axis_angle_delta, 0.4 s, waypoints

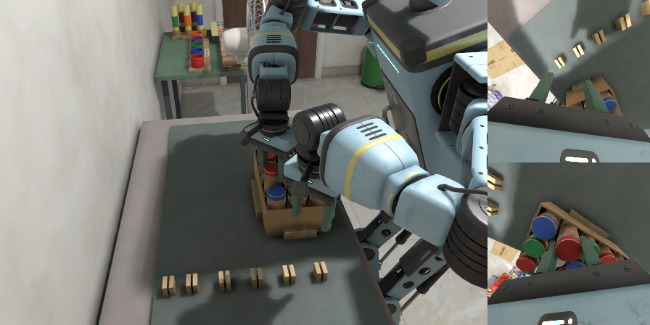R 417 103 147, 0 0 -100, 76 -65 0, 43. L 354 300 181, 0 0 -100, 77 -64 0, 58. Base. Camera 475 909 752, 1 -81 -58, -100 1 -3

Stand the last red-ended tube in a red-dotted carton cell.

right position: 0.1 0.0 -3.3; rotation: 0.30 -0.43 0.85 0.4; gripper: 3.9
left position: 0.0 0.0 0.1; rotation: -0.05 0.10 -0.99 0.4
base: 0.1 0.0 0.0
